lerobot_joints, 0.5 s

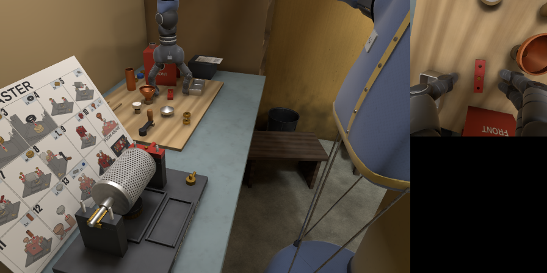R joints 112 47 -123 109 -70 8 134, 723 -318 840, -1 -1 -100, 96 27 -1, 87, tips 0 -55 177, 15 54 178, -15 54 178. Torso joints 606. Camera 420 673 1293, 13 -83 -55, -98 -18 3
{"j1.pos": 111.5, "j2.pos": 46.6, "j3.pos": -122.7, "j4.pos": 109.3, "j5.pos": -70.1, "j6.pos": 8.2, "j7.pos": 134.4, "grip.pos": 57, "thumb_x.pos": 0.0, "thumb_y.pos": -55.4, "thumb_z.pos": 176.8, "index_x.pos": 15.2, "index_y.pos": 54.2, "index_z.pos": 178.3, "middle_x.pos": -15.2, "middle_y.pos": 54.4, "middle_z.pos": 178.5, "t1.pos": 605.9}

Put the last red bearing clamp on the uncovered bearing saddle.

{"j1.pos": 116.5, "j2.pos": 47.0, "j3.pos": -121.3, "j4.pos": 110.1, "j5.pos": -73.6, "j6.pos": 12.5, "j7.pos": 133.5, "grip.pos": 58, "thumb_x.pos": 0.0, "thumb_y.pos": -55.6, "thumb_z.pos": 176.8, "index_x.pos": 15.2, "index_y.pos": 54.7, "index_z.pos": 178.3, "middle_x.pos": -15.2, "middle_y.pos": 54.9, "middle_z.pos": 178.5, "t1.pos": 605.6}
